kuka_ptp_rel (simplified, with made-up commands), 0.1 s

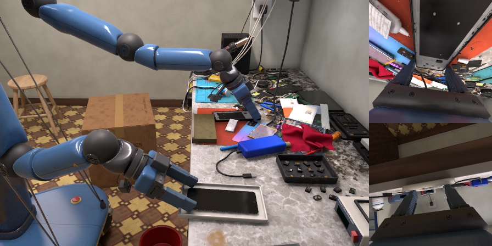R joints 22 8 111 19 -62 -19, 626 -369 25, 86 -5 -50, 5 100 0, 69. L joints -14 61 31 -12 -60 25, 841 69 23, 56 4 -83, -13 99 -4, 75. Torso joints 469. Camera 631 -881 474, -3 88 -47, 100 3 0

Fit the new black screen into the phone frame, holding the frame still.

R: PTP_REL {A1 -0.88, A2 0.65, A3 1.88, A4 -1.18, A5 -2.18, A6 1.63}
R: GRIP(55.0)
L: PTP_REL {A1 0.01, A2 0.03, A3 -0.06, A4 0.01, A5 0.04, A6 0.00}
L: GRIP(72.0)
